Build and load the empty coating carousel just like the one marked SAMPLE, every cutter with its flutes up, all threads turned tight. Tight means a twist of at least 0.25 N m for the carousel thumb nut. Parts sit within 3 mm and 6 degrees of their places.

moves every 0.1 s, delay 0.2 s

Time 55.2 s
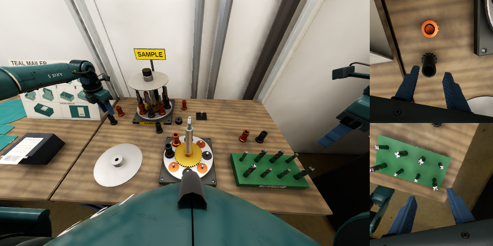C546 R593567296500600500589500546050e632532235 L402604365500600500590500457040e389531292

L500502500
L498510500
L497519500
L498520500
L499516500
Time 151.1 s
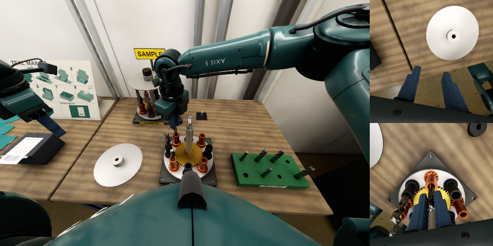C546 R489585325500600500559500581011e559515304 L408567304500600500584500446036e364533246

R500505500
R500506500
R500506500
R500505500
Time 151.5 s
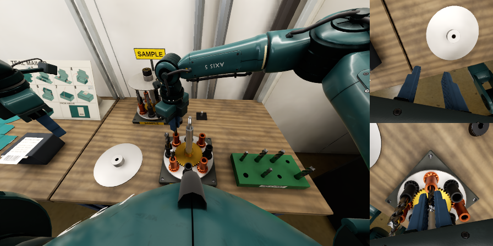C546 R489588325500600500559500581011e558516304 L408567304500600500584500446036e364533246

R500505500
R500505500
R500504500
hold
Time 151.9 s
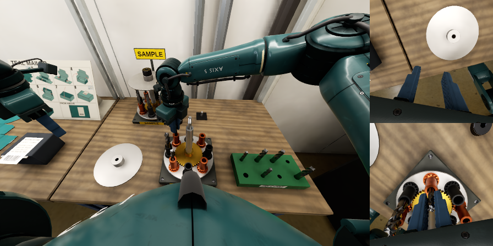C546 R489591325500600500559500581011e558517304 L408567304500600500584500446036e364533246

hold
R500501500500500501519
hold
hold
hold
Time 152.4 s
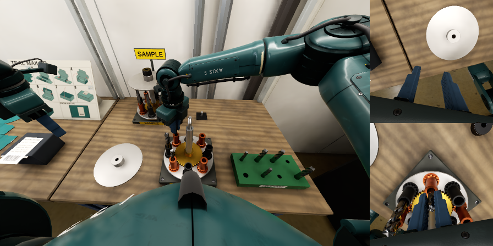C546 R489591325500600500559500581017e559517305 L408568304500600500584500446036e364533246

hold
hold
R500492500
R500479500
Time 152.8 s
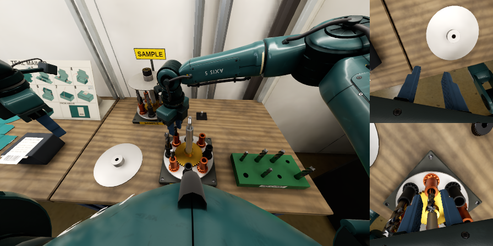C546 R489591325499600500559500581030e559517305 L408567304500600500584500446036e364533246

R505469501
R513464502500501499500
R526470504500502499500e522482491
R541484506500502500500e535489490
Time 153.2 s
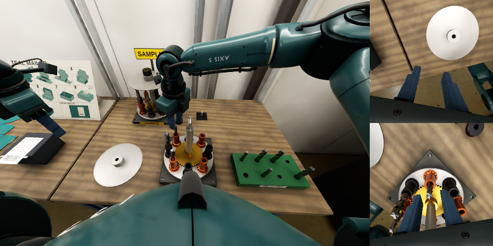C546 R491579326500600500560500580030e562512302 L408568304500600500584500446036e364533246

R549498505500502500500e543498490
R552507502500503500500e544502488
R551510498500503500500
R550510494500503499500
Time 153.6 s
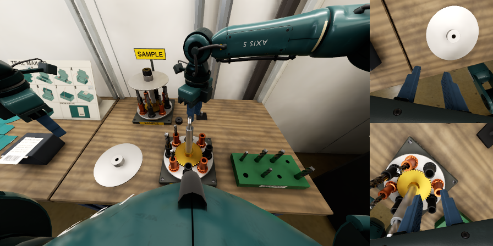C546 R512576327499600501563500578030e580509297 L408568304500600500584500446036e364533246

R551510490500503499500
R550510487499503500500
R549510485499504500500
R548510484500504499500
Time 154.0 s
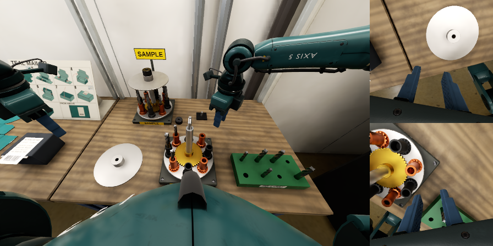C546 R534581323499600500566500575030e600513288 L408568304500600500584500446036e364533246

R548509482500503499500e537509465
R548510481500503499500e534510462
R548510481500503500500
R547510481499503500500
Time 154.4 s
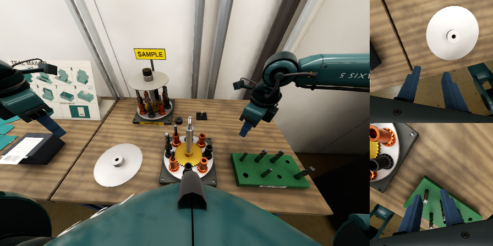C546 R556585315500600501570499571030e617518272 L408568304500600500584500446036e364533246

R546509482499503499500
R544509483500502499500
R536507486
R526505490500501499500
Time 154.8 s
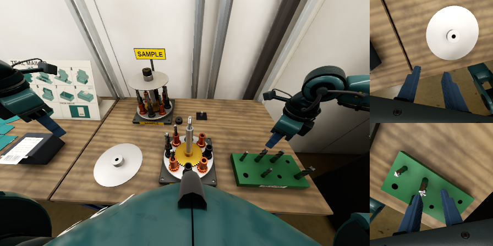C546 R577589307500600500573500568030e628527252 L408568304500600500584500446036e364533246

R516504494
hold
hold
hold
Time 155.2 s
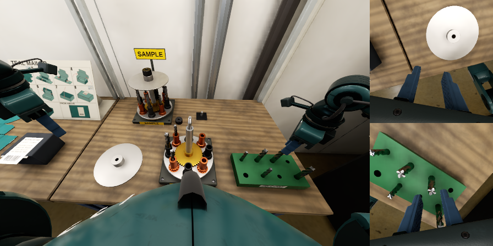C546 R584591303500600500574499568030e631531244 L408568304500600500584500446036e364533246

R499509502
R499519503
R499520503
R500516501500500501500
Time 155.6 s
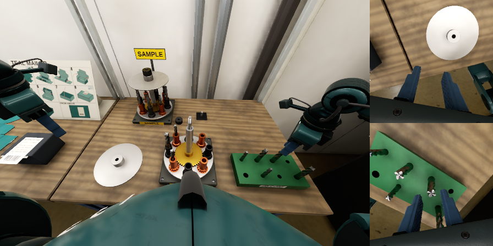C546 R584595304501600500574499568030e630532246 L408568304500600500584500446036e364533246

R500513500e499498502
R500511500e498498504
R500506501
hold
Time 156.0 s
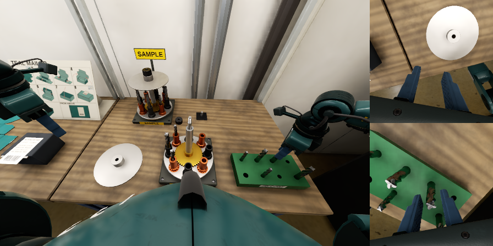C546 R584602305500600500574500568030e630532247 L408568304500600500584500446036e364533246

hold
hold
R500500500500500500470
hold
hold
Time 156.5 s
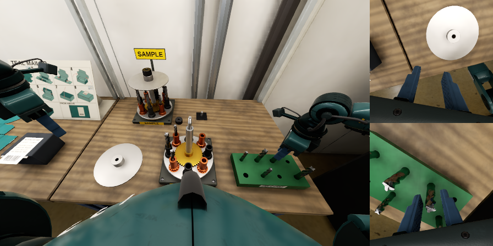C546 R584602305500600500574500568029e630532247 L408568304500600500584500446036e364533246

hold
hold
hold
R500493500
R500482500
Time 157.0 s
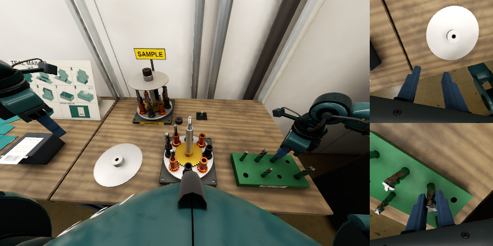C546 R584602305500600500574500568016e630532247 L408568304500600500584500446036e364533246

R497473502500501500500
R492468507
R482471515500503499500
R470479526500507499500
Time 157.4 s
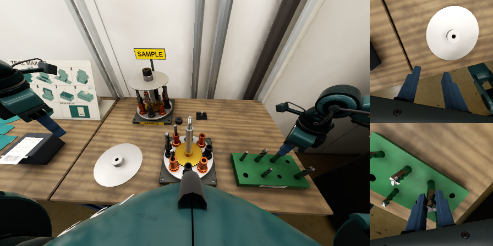C546 R583594305500600500574500567016e630530248 L408567304500600500584500446036e364533246

R461485530500509500500e477473546
R456487528500510500500
R454488523500511500500
R451489518500511501500
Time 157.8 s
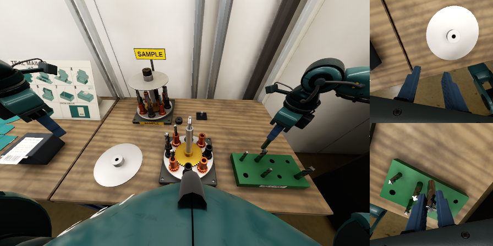C546 R569585316501600500581500559016e620519267 L408568304500600500584500446036e364533246

R449489514501511501500
R449489511501512500500
R449489509500512500500e461484528
R449489508500511500500e459484525
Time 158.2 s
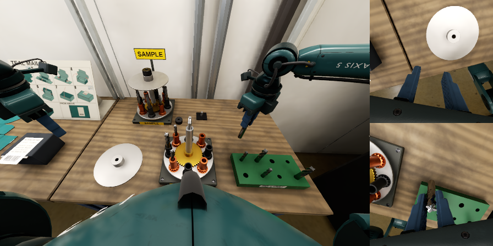C546 R547580324500600500590500544016e605513283 L408568304500600500584500446036e364533246

R448489507501511500500
R448490506501511500500
R449492505500510500500
R451494505500508500500
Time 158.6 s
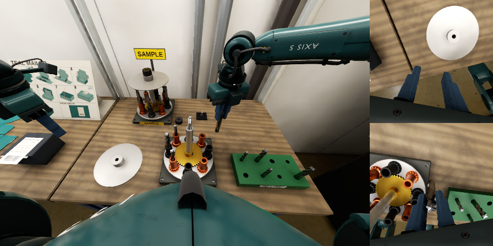C546 R524575328501600500596499527016e586507294 L408568304500600500584500446036e364533246

R460498504500506501500
R475505503500504501500
R488507502
R496503501
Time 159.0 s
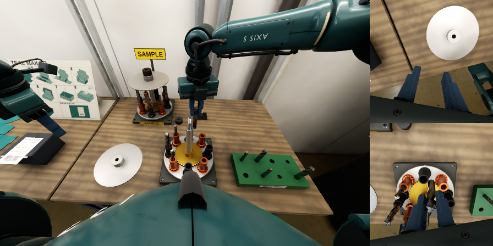C546 R504574330500600500599500516016e571507299 L408568304500600500584500446036e364533246

hold
hold
R500500500
R500502500
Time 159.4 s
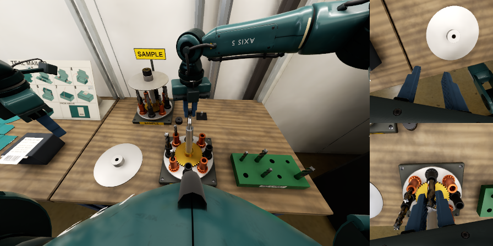C546 R502576330500600500599500515016e569508300 L408568304500600500584500446036e364533246

R500504499
R500504499501500500500
R500504499
R500504500
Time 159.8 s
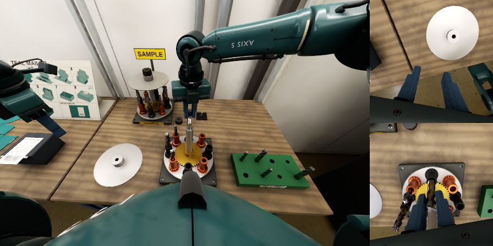C546 R502577330500600500599500515016e569508300 L408568304500600500584500446036e364533246

R500504500
R500504500
R500504500
R500504500
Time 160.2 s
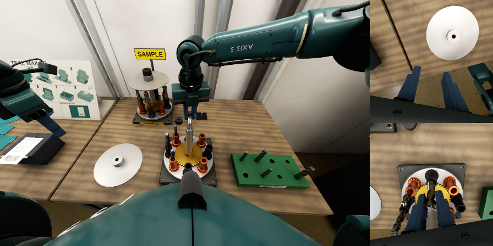C546 R502579330500600501599500515016e569509300 L408568304500600500584500446036e364533246

R500505500
R500505500
R499504500
R499504500
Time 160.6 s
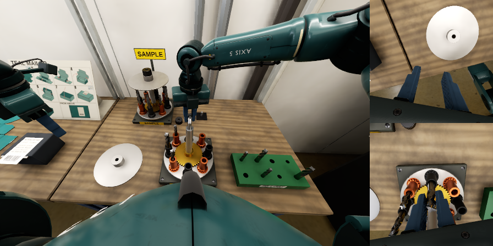C546 R502582330500600500599500515016e569510301 L408568304500600500584500446036e364533246

R500504500
R500504500e500500500
R500504500e499499500
R500504500e499500500
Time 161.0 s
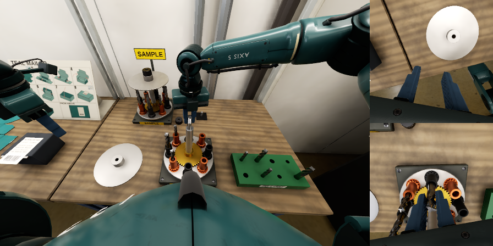C546 R502584330500600500599500515016e569511301 L408568304500600500584500446036e364533246

R500504500
R500505500
R500504500
hold
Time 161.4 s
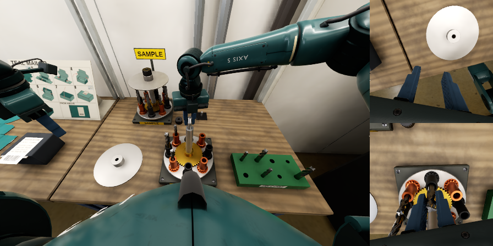C546 R502586330500600501599500515016e569511301 L408567304500600500584500446036e364533246

hold
R500501500500500500514
hold
hold
hold
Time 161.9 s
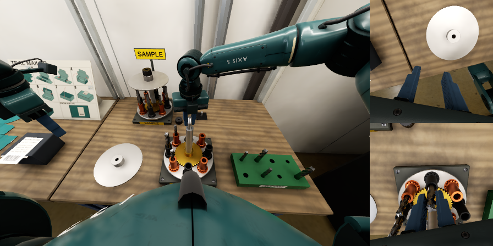C546 R502587330500600501599500515024e569512301 L408567304500600500584500446036e364533246

R500493500
R500481500
R503469499
R508461497500499500500
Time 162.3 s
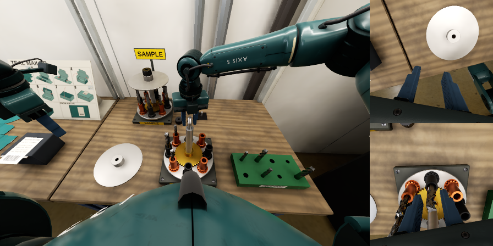C546 R502584330500600501599500515030e569510301 L408567304500600500584500446036e364533246

R519465492500497500500
R533476486500496500500
R542488482499495500500
R546499480499495500500e544499479
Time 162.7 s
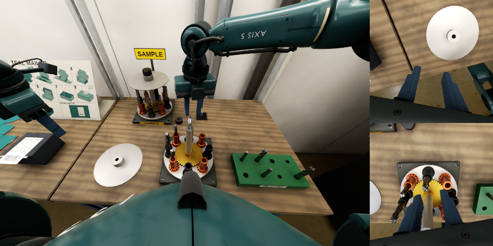C546 R509569327500600501598500518030e579504295 L408568304500600500584500446036e364533246

R546507480500495500500e543503477
R545511481500495500500e542509477
R546514481499494499500e541512475
R545514481499494499500
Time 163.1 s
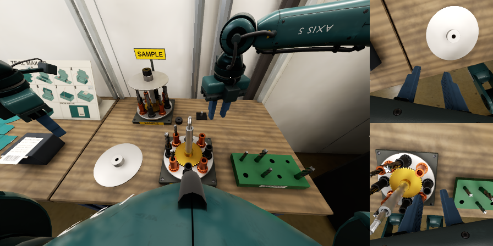C546 R528570318499600501597500525030e599505285 L408568304500600500584500446036e364532246

R545514481500494499500
R545514480500494500500
R545514481500494500500
R545514481500494499500
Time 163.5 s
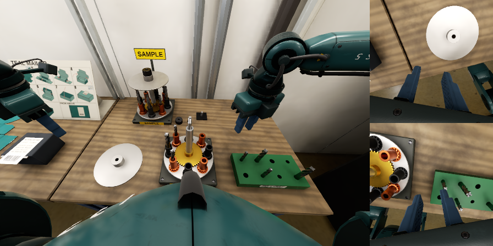C546 R549576310500600501594500534030e616513271 L408568304500600500584500446036e364533246

R545514481499494499500
R545513481499494499500
R545514481500495500500
R545514481500495500500
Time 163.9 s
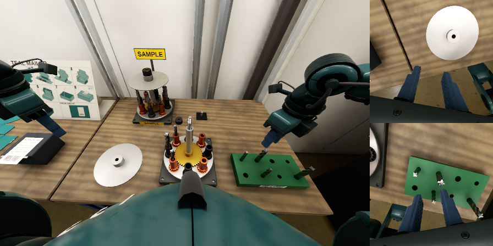C546 R569582301500600500590500543030e628526251 L408568304500600500584500446036e364533246

R544513481500495499500
R541512483500496499500
R535511486500497499500
R526508490e497519476
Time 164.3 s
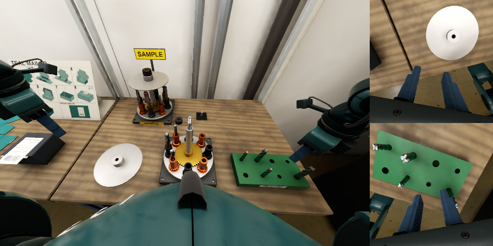C546 R589588292500600501587500550030e632540229 L408568304500600500584500446036e364533246

R515504495e498511488
hold
R501501499
R500500500
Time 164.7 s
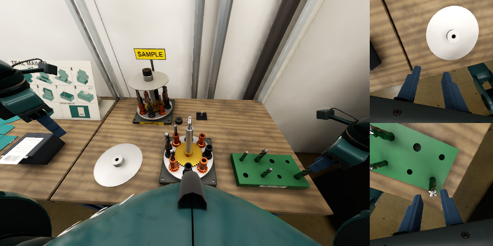C546 R598592288500600500586500552030e632545222 L408568304500600500584500446036e364533246

hold
R500505501
R500515501
R500520500
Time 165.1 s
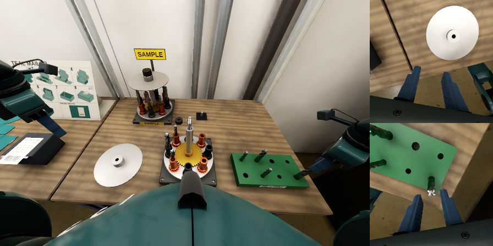C546 R598592288500600500586499552030e632545222 L408568304500600500584500446036e364533246

R500518500
R500514500
R500512500
R500509500
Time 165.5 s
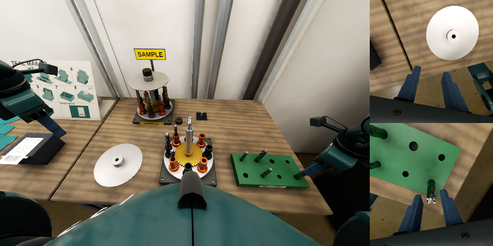C546 R598600288501600500586499552030e632545221 L408568304500600500584500446036e364533246

hold
hold
hold
R500500500500499500470
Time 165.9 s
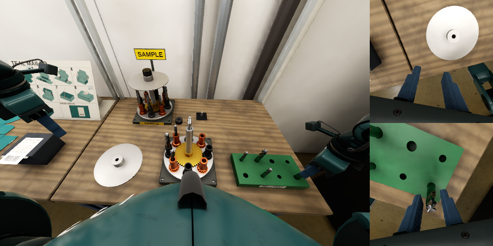C546 R598603288501600500586499552030e632545221 L408568304500600500584500446036e364533246

hold
hold
hold
hold
hold
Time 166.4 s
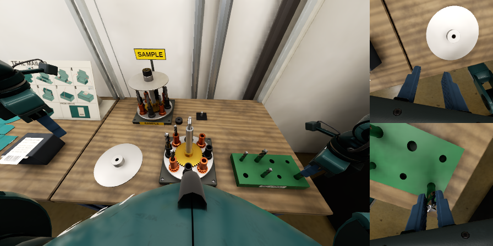C546 R598603288501600500585499552015e632545221 L408568304500600500584500446036e364533246

R500494500
R500483500
R499473500500499500500
R498467501500497500500
